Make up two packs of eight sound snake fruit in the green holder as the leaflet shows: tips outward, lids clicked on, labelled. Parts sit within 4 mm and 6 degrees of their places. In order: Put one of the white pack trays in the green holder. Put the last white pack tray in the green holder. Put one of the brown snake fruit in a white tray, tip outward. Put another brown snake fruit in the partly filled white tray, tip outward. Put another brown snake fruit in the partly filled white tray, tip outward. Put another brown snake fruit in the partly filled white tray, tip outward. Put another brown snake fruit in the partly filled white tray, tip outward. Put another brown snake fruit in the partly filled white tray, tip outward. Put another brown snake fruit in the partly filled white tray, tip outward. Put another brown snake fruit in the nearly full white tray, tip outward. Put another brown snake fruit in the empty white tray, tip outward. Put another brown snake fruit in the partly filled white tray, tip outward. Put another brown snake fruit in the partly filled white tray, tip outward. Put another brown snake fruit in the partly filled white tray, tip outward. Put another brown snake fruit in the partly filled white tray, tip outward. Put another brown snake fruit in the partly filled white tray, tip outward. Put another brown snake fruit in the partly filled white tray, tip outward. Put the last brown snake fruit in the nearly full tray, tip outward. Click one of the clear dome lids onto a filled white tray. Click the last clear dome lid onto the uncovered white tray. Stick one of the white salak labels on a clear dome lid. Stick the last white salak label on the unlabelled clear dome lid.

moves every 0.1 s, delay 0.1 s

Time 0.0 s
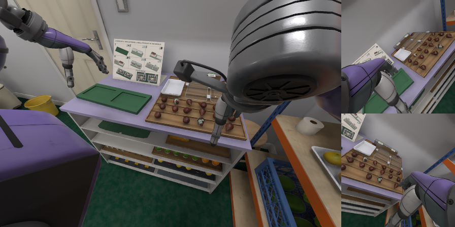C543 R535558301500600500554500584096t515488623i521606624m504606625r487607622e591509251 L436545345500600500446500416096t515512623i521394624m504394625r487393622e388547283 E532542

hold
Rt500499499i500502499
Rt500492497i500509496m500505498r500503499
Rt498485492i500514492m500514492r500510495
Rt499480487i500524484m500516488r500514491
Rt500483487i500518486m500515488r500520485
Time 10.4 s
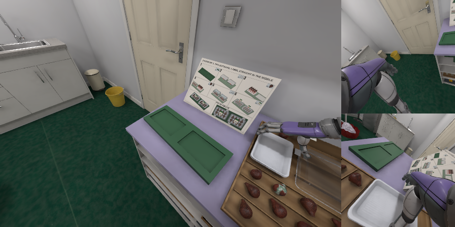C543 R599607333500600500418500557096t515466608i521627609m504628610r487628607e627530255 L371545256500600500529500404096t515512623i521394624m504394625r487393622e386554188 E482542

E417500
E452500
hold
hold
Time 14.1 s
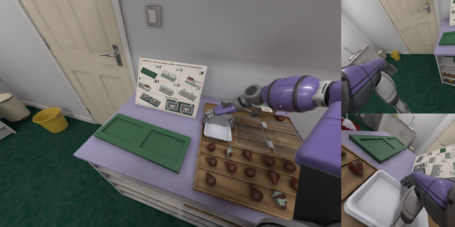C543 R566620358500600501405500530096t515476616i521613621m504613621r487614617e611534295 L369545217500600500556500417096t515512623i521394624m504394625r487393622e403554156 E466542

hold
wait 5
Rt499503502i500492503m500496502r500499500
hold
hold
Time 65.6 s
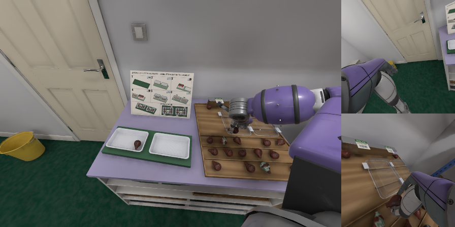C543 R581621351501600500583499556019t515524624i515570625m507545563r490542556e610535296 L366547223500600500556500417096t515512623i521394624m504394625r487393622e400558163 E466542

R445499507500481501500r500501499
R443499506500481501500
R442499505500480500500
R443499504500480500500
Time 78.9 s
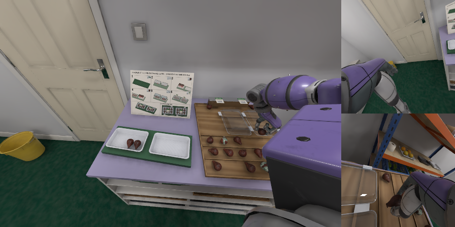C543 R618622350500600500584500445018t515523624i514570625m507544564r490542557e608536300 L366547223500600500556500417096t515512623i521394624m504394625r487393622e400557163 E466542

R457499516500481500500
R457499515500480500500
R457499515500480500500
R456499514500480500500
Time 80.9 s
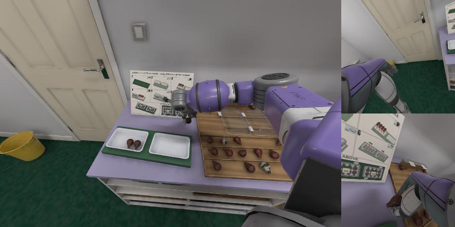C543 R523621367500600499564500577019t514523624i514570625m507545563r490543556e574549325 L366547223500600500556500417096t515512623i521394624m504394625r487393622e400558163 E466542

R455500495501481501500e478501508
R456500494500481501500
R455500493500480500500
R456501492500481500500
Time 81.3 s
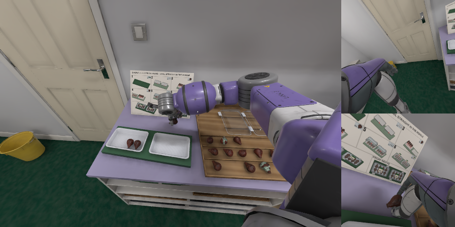C543 R503621365500600500540500592019t514523624i514570625m507545563r490543556e564550328 L366547223500600500556500417096t515512623i521394624m504394625r487393622e400558163 E466542

R455501491500481501500
R455501490500480501500e476501504
R457501489500480500500t501512498e476499504
R457500488500481500500e475500503
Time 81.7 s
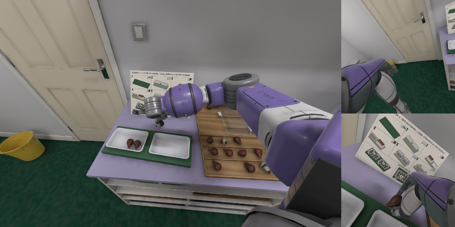C543 R484621361500600500512500599019t514523624i514570625m507545563r490543556e554551330 L366547223500600500556500417096t515512623i521394624m504394625r487393622e400558163 E466542

R456501486500481501500e475502501
R456501486500480501500e475502500
R457502485500480500500e475502500
R458501484500481500500e475502499
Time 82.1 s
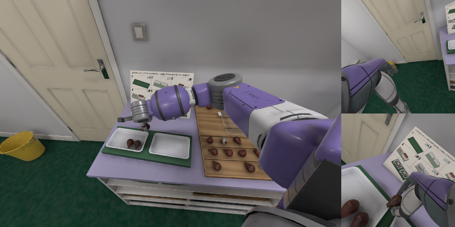C543 R466622355501600500483500598019t514523624i514570625m507545563r490543556e543552330 L366547223500600500556500417096t515512623i521394624m504394625r487393622e400558163 E466542

R458500483500481501500e475502498
R457501482500480501500e475501497
R460502482500481501500e475502496
R461501482500481501500e475501495
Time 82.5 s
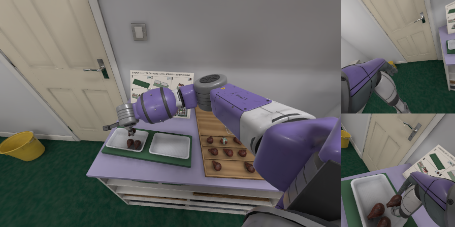C543 R448622347500600500455500590019t514523624i514570625m507545563r490543556e532552329 L366547223500600500556500417096t515512623i521394624m504394625r487393622e400558163 E466542

R469501486500485500500
R479501490500490500500
R489500495500495501500
hold
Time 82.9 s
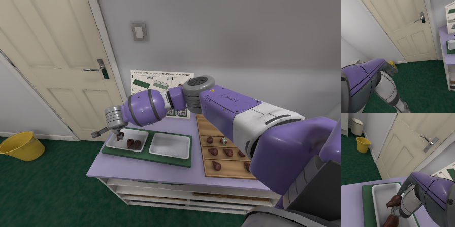C543 R438623343500600500442500581019t514523624i514570625m507545563r490543556e525553328 L366547223500600500556500417096t515512623i521394624m504394625r487393622e400558163 E466542

hold
hold
R500510501500501500500
R501520502500502500500
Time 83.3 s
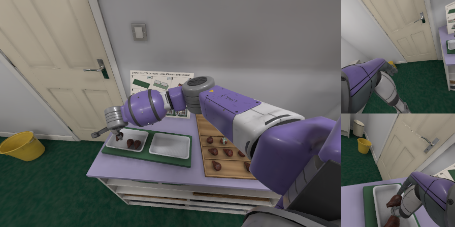C543 R438624343500600500442500581019t514523624i514570625m507545563r490543556e525554327 L366547223500600501556501417096t515512623i521394624m504394625r487393622e400558163 E466542

R501525501499503500500t502512497
R500521501499503500500
R500517500
R501512501
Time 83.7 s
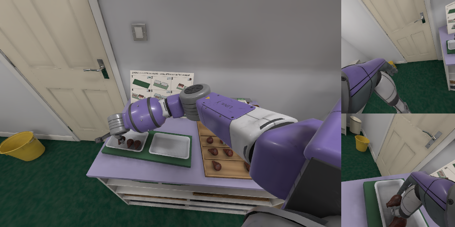C543 R438633344500600499445501583019t515524624i514570625m507545563r490543556e523559325 L366547223500600501556500417096t515512623i521394624m504394625r487393622e400558163 E466542

R501511500e498503498
R500510500e497502498
R499505500
hold
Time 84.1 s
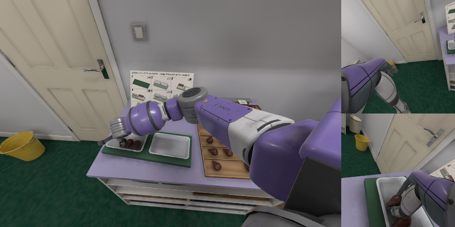C543 R438637344500600499445501583019t515524624i514570625m507545563r490543556e522561324 L366547223500600501556500417096t515512623i521394624m504394625r487393622e400558163 E466542

hold
Rt500509498i502491498
Rt500503500i501497500
Rt500499500i500501500
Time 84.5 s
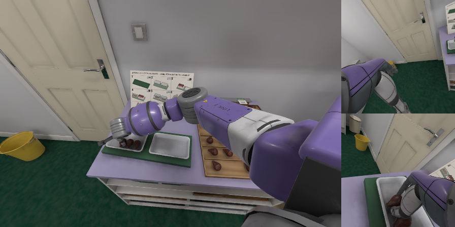C543 R438637344500600499445501583019t515523624i515570625m507545563r490543556e522561324 L366547223500600501556500417096t515512623i521394624m504394625r487393622e400558163 E466542

Rt500499500
R500501500t500498500i499502500
Rt500498500i500502500
Rt500498500i500503500
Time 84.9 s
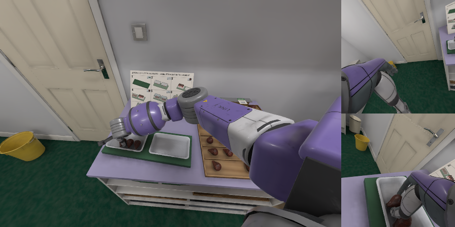C543 R438637344500600499445501583024t515520624i514573626m507545563r490543556e522561324 L366547223500600501556500417096t515512623i521394624m504394625r487393622e400558163 E466542

hold
Rm500499504r500499504
Rm500499506r500498506
R500499500m500500506r500497507
R500494500m499500506r500499506
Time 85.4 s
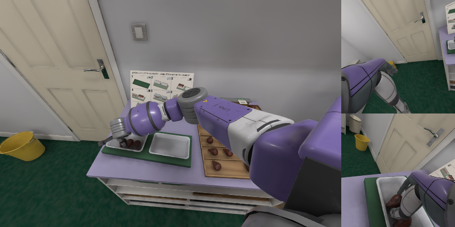C543 R438637344500600499445501583025t515519624i514575625m507544568r490540561e522561324 L366547223500600501556500417096t515512623i521394624m504394625r487393622e400558163 E466542

R500487500i501500500m499500505r500500504
R500478501m500499504
R501470500m500500502r500500502
R508463499500496500500m500500501r500500501e515478511
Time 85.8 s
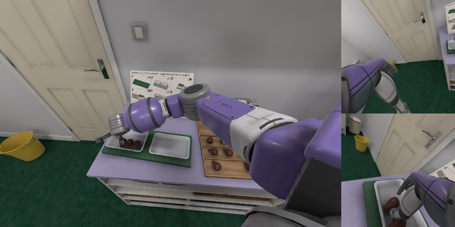C543 R438629344500600499445501583025t515519624i515575626m506543573r490540565e524557326 L366547223500600501556500417096t515512623i521394624m504394625r487393622e400558163 E466542

R516458499500491500500m500500501e526472514
R527457498500486500500e538472513
R534457497500482500500e548471511
R538459496500480500500
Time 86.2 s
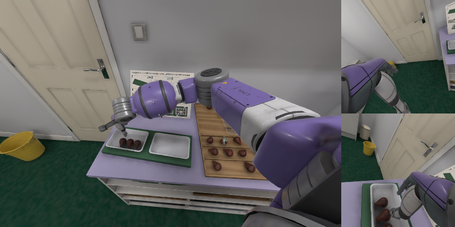C543 R448610343499600500430500572025t515519624i515575626m506543574r490540566e540545332 L366547223500600501556501417096t515512623i521394624m504394625r487393622e400558163 E466542

R541460496499480499500
R541461496499480499500
R543462496499479500500
R545465495499479500500
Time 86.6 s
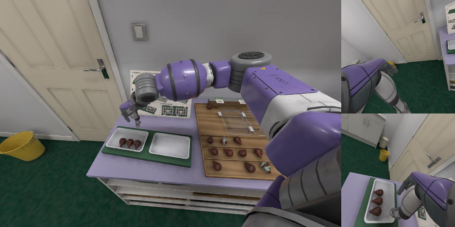C543 R466594341500600500412500548025t515519624i515575626m506543574r490540566e562535330 L366547223500600501556501417096t515512623i521394624m504394625r487393622e400558163 E466542

R547467495499480500500
R547470495500480499500
R548473495500480499500
R551476495499480500500
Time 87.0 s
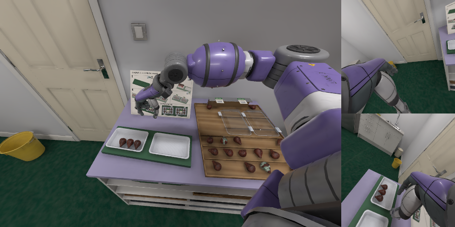C543 R486581338500600501402500521025t515519624i515575626m506543574r490540566e583531322 L366547223500600501556501417096t515512623i521394624m504394625r487393622e400558163 E466542

R553481495499480500500
R555485495499480499500
R554490495499480499500
R556495495499479500500
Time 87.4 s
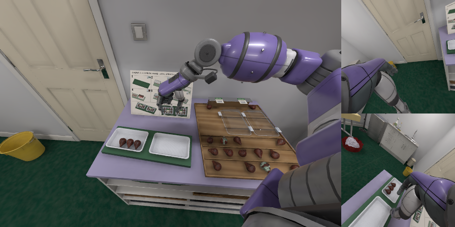C543 R508574336500600500400500492025t515519624i515575626m506543574r490540566e599532310 L366547223500600501556501417096t515512623i521394624m504394625r487393622e400558163 E466542

R557500495499480500500
R556506495500480499500
R555511495500480499500
R554516495499480499500
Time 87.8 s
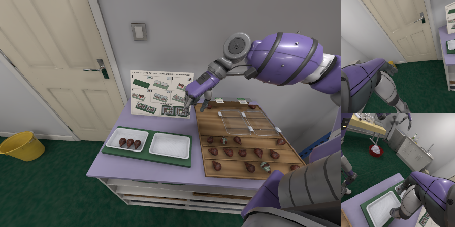C543 R532576333500600501407500463025t515519624i515575626m506543574r490540566e609534298 L366547223500600501556501417096t515512623i521394624m504394625r487393622e400558163 E466542

R553520495499480499500e513505482
R551525496499480499500e510506485
R550528496500480499500e509505487
R549531496500480499500
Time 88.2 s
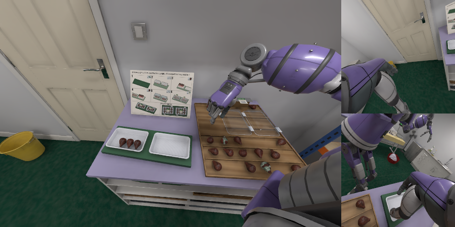C543 R554585331499600500422500438025t515519624i515575626m506543574r490540566e614536291 L366547223500600501556501417096t515512623i521394624m504394625r487393622e400557163 E466542

R547534496500480499500
R545538496499480499500
R543538496500480499500
R541539496500480499500
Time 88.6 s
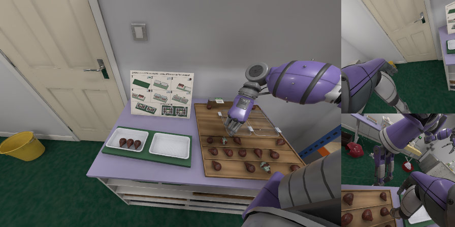C543 R572601329499600500443499418025t515519624i515575626m506543574r490540566e615536289 L366547223500600501556500417096t515512623i521394624m504394625r487393622e400558163 E466542

R540540496500480499500
R539542496500480499500
R536540496501481499500
R528532497501485500500
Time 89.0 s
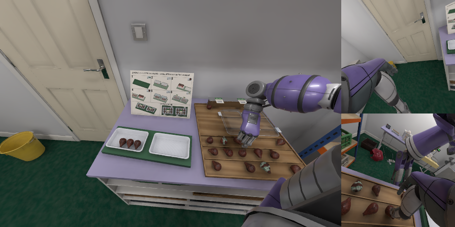C543 R589618327500600500469500405025t515519624i515575626m506543574r490540566e613536292 L366547223500600501556500417096t515512623i521394624m504394625r487393622e400558163 E466542

R519522498500490500500
R510511499500494499500
hold
R499500500
